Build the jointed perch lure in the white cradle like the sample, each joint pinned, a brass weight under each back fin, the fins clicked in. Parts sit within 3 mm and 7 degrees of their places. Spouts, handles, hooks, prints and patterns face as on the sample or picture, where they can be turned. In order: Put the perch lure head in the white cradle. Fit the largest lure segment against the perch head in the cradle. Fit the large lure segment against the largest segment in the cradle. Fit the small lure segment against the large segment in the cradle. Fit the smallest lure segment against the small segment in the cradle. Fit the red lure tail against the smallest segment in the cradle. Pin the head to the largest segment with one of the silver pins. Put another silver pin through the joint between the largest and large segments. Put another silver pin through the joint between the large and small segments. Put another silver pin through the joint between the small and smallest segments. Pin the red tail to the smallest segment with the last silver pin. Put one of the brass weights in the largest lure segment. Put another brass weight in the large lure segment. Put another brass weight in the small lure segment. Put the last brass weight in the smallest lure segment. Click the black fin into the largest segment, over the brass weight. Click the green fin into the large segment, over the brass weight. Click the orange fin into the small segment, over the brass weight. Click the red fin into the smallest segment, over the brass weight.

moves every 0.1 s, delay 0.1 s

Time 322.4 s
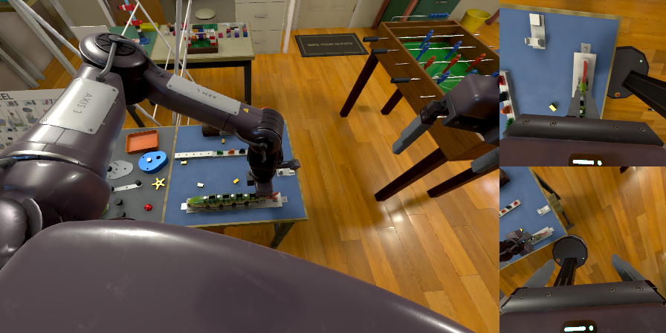C560 R577569293500600500595500470110e605493223 L509653314502600500507500400008e443551326 E518559

L499508499
L499508499
L499507500
L500506500
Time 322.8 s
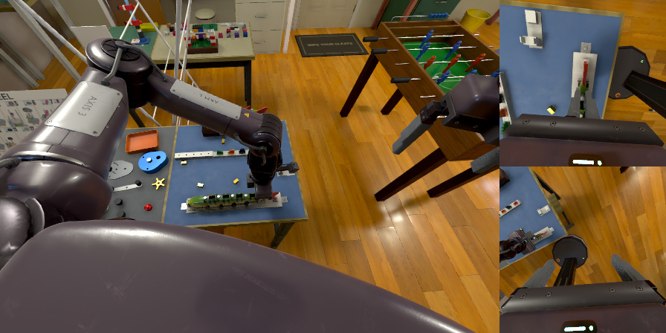C560 R577569293500600500595500470110e605493223 L509656314502600500507500400008e443553326 E518559

L500503499
hold
hold
L499500499500500499510
hold
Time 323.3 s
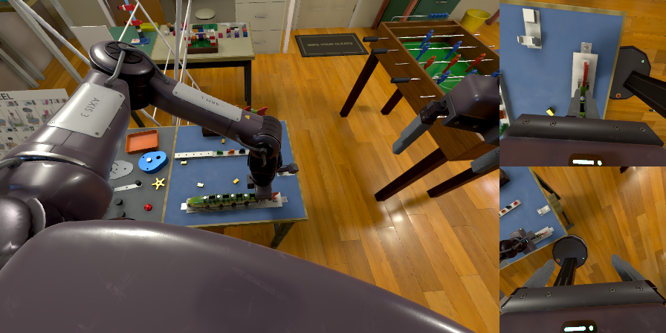C560 R577569293500600500595500470110e605493223 L509658314502600500507500400008e444554326 E518559

L499499499500500500500
hold
hold
hold
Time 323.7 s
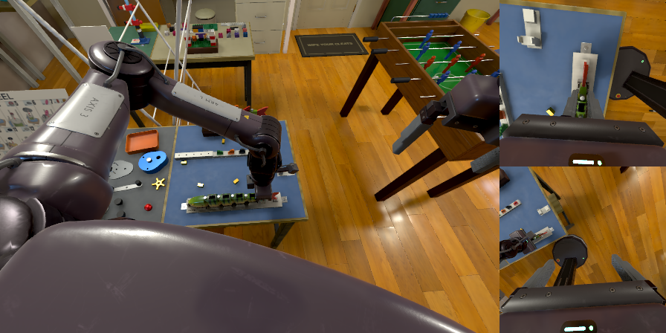C560 R577569293500600500595500470110e605493223 L509658314502600500507500400018e444554326 E518559

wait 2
L499492499
L497486502500498500500
L490488517501489498500
L481494533501479496507
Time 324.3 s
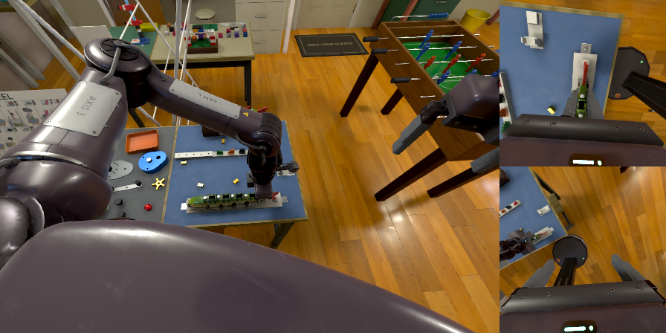C560 R577569293500600500595500470110e605493222 L509655315502600500508500400018e442553326 E518559

L475499541501474495500
L474502544502473494500e466501492
L474504544503472495500e471501492
L474504545503472495500e476502492
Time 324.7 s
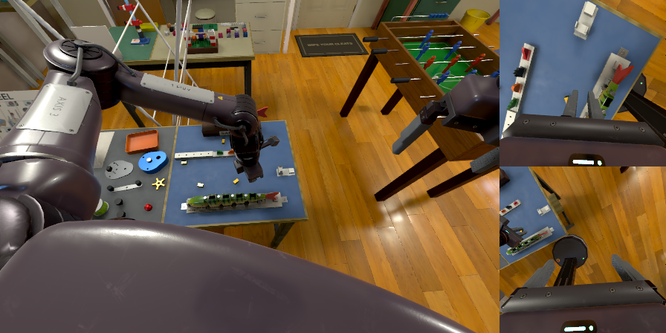C560 R577569293500600500595500470110e606493223 L500654331509600504543500410020e428553324 E518559

L474504544504472495500
L474503545505472496500
L474505545505472497500
L473506545505472497500
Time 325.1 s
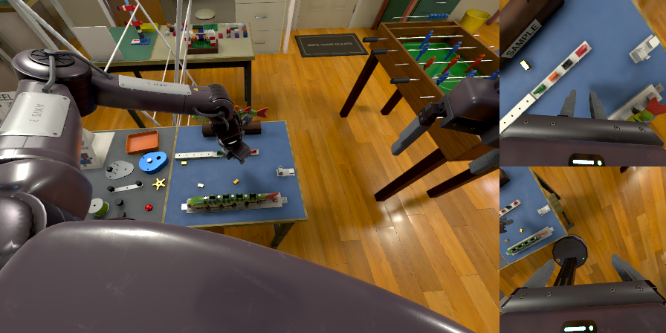C560 R577570293500600500595500470110e606493223 L489656352512598514577500436025e418554320 E518559

L474507544505472497500
L474508543505473498500
L477511538505477499500
L481512531505481500500
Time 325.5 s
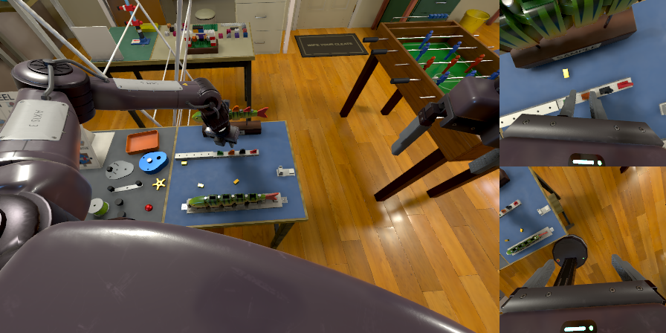C560 R577570293500600500595500470110e606493223 L477660372507597525597499474025e416558319 E518559

L488511518503487500500
L494509508502494500500
L498505502
L500502499
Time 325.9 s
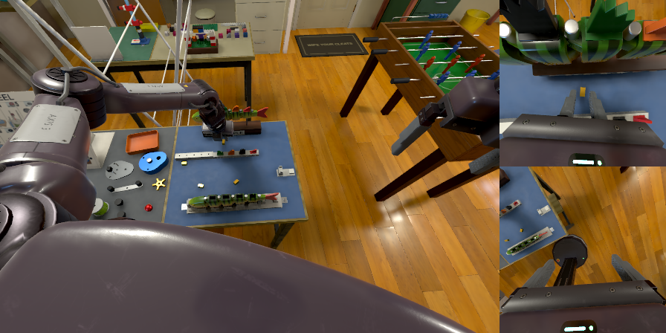C560 R577570293500600500595500470110e606493222 L471665381502595530600500495025e419561319 E518559

L501500498500500500500
hold
L500499499
hold
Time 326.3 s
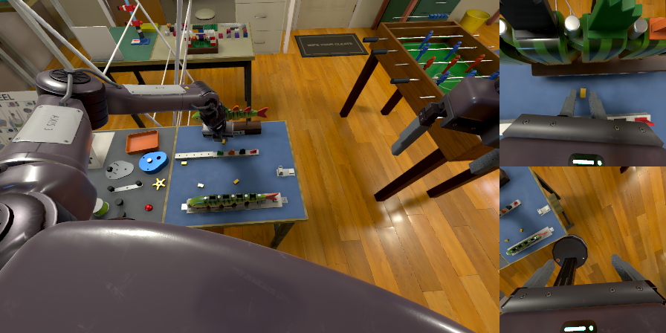C560 R577570293500600500595500470110e606493222 L471666382502595531600500495025e419562319 E518559

hold
L500504500500501500500
L501509500
L500509499500501500500
L500507499
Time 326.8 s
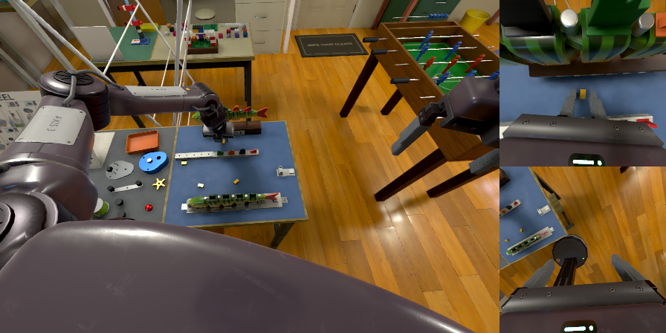C560 R577570293500600500595500470110e606493222 L471668382502595530600500494025e420563320 E518559

hold
hold
L500499499500500500482
hold
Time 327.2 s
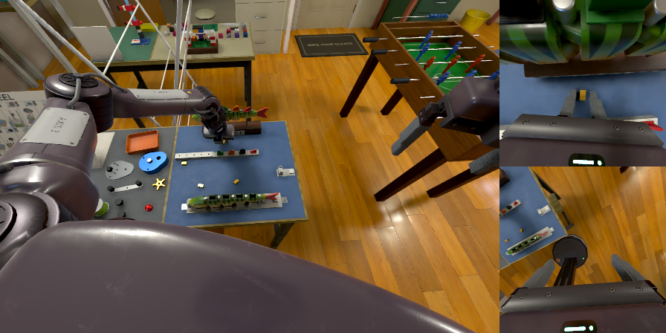C560 R577570293500600500595500470110e606493222 L471670382502595530600500493025e421564320 E518559

L500500499
hold
hold
hold
hold
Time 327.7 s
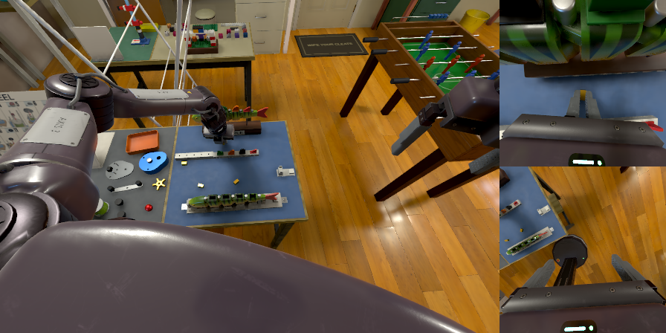C560 R577570293500600500595500470110e606493222 L471670382502595530600500493010e421564320 E518559

hold
L500491497501501500500
L500482494500503500500e494487500
L499473481500511500500e481481495
L499469466500519500500
